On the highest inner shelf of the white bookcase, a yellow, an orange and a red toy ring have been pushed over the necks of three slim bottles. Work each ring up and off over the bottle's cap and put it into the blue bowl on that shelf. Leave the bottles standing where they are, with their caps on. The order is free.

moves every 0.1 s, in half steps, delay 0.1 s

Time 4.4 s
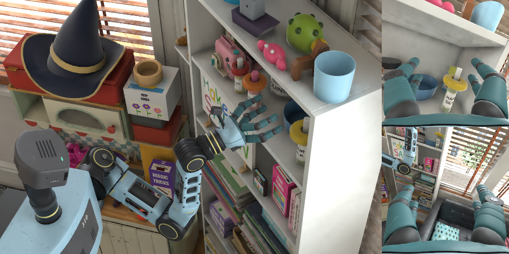C546 R426824370578511561562474426112t519434631i519566631m481566631r481434631e354880369 L529770512593484534531479407095t519555631i519444631m481444631r481556631e466856495

L530530441519506568500
L520522456514506552500
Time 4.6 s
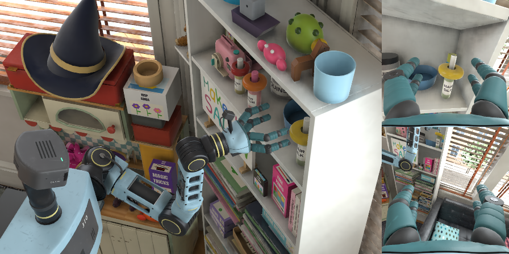C546 R426824370578511561562474426112t519434631i519566631m481566631r481434631e354880369 L532773507594501533533491406095t519555631i519444631m481444631r481556631e468849494

L512514470509506534500
L508508482
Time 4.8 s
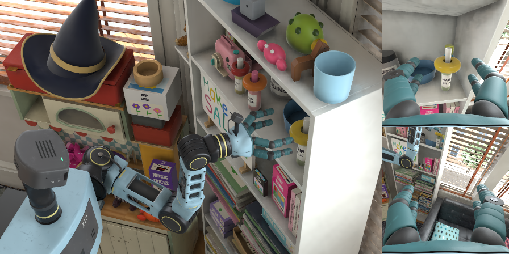C546 R426824370578511561562474426112t519434631i519566631m481566631r481434631e354880369 L533775504594511532532498405095t519555631i519444631m481444631r481556631e468845493

hold
hold
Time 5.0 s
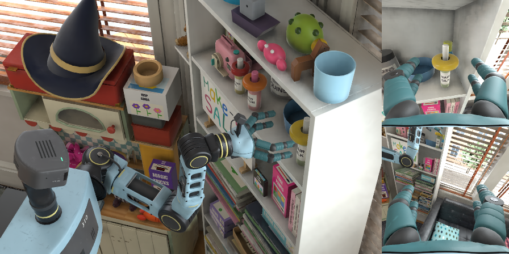C546 R426824370578511561562474426112t519434631i519566631m481566631r481434631e354880369 L533775504594513531531500405095t519555631i519444631m481444631r481556631e468844492

L504502495501500502500
hold
hold
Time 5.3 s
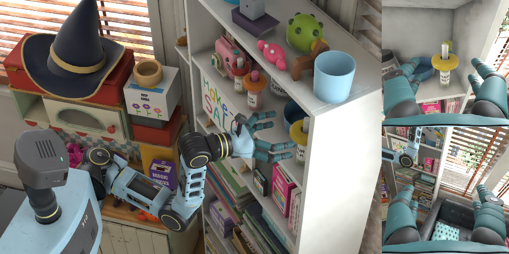C546 R426824370578511561562474426112t519434631i519566631m481566631r481434631e354880369 L533775504594514531531500405095t519555631i519444631m481444631r481556631e468844492

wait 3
L506504494
L507504491
